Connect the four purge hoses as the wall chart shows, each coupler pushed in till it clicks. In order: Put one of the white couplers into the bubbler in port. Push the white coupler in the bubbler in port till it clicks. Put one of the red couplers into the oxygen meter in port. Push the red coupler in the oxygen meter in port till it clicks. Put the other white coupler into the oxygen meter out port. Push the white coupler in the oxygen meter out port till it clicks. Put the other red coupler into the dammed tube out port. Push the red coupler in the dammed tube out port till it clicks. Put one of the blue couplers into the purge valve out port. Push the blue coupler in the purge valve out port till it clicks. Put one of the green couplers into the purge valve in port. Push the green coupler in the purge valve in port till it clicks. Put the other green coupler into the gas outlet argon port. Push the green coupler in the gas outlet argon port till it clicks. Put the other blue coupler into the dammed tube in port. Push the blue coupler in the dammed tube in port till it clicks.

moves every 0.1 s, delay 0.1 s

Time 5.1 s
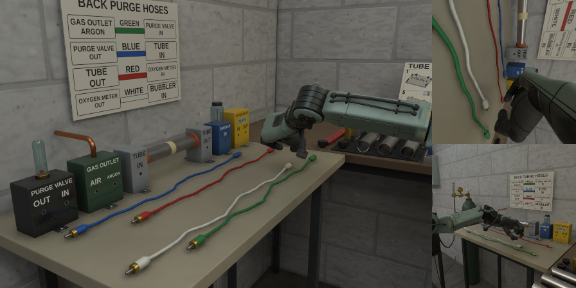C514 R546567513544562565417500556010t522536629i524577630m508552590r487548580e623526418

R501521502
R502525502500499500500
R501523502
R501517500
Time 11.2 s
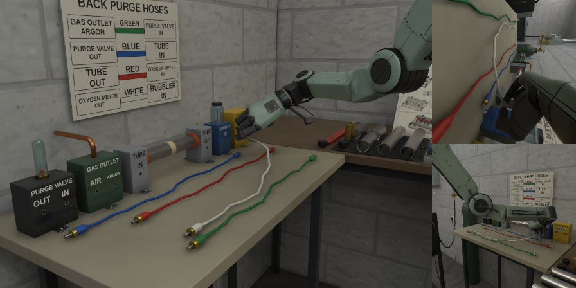C514 R514567546434563542446499416003t523540629i524570631m508554576r486552567e597510472

R493507505t501509496i502491495
R495501503t501511495i502489494
R497500501t501509496i502490495
Rt500506498i501494497
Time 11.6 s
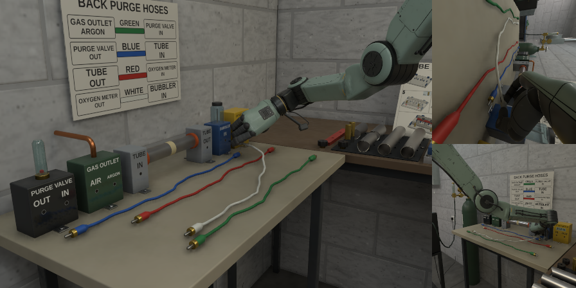C514 R511571548435563542446500416002t523541629i524570631m508554576r486552567e595507476

hold
hold
R498499502
R496498503501500500500
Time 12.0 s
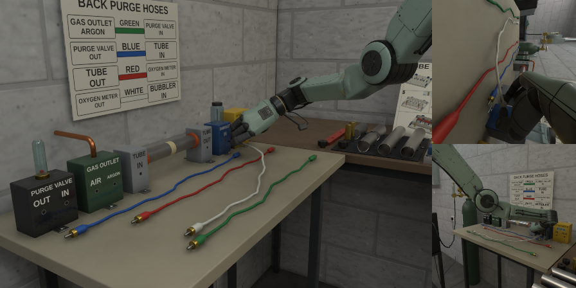C514 R510571548435563542446500416002t522540629i524570631m508554576r486552567e595506476

R494498504
R494499504
R495499503
R497500502
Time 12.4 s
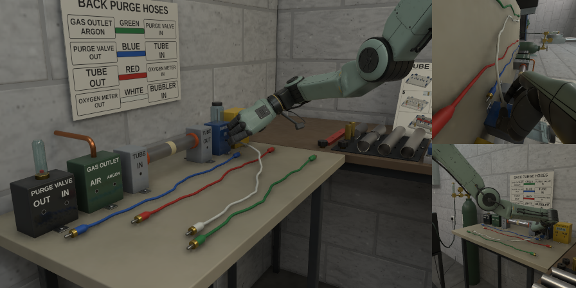C514 R508570550435563543446500416002t522541629i524570631m508554576r486552567e593504478

hold
hold
Rt501506497
hold
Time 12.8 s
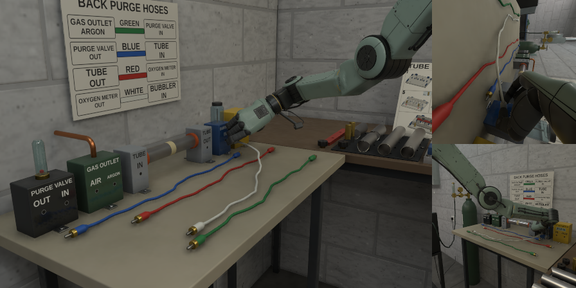C514 R507570550435563543446500416002t522540629i524570631m508554576r486552567e592504479

Rt501508496i501492496
R498500501t501506497i501494497
R497500502
R496499503t500507497i501493497
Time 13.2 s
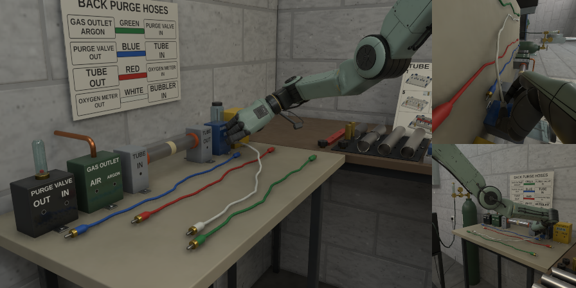C514 R507570550435563543446500416003t523540628i524570631m508554576r486552567e592503480

R496499504t500508496i501492496
R496500503t500510496i501491496
Rt501511496i502490495
Rt501512495i502489494
